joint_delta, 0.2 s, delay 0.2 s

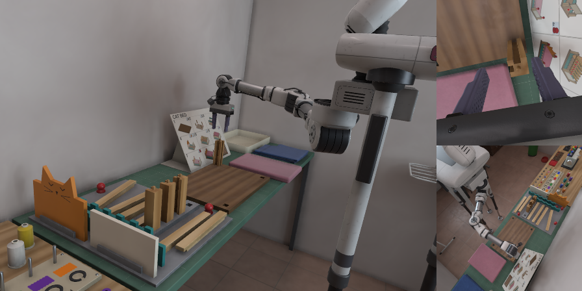R joints 62 98 -87 65 -84 96 -87, 795 -318 982, 0 -1 -100, 100 0 0, 57. Torso joints 633. Base. Camera 96 1020 1318, 45 -85 -27, -87 -49 10

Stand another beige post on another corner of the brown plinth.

R526509541705528516685500 B500500500
